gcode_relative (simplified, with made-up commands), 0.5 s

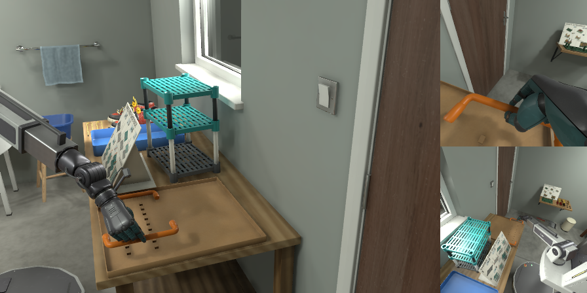R 591 -495 88, 49 7 -87, 14 -99 0, 0, tips 15 33 123, 16 60 122, 7 33 70, -8 29 64, -17 31 57. Base. Camera 618 -1507 738, 19 91 -36, 98 -21 -2

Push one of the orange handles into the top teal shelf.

G91 G1 X15.7 Y47.4 Z39.6 A1.1 B0.2 C0.0 S0.0
